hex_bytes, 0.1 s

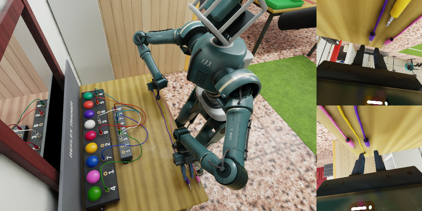R -24 877 921, -27 71 65, -93 -1 -37, 25. L 162 876 300, 19 71 -68, 96 1 27, 25. Base. Camera 930, 2 76 65, 100 -2 0

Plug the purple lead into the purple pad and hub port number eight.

8607FD858815801805C5285B7FE85C7DA8047FCC53800800800
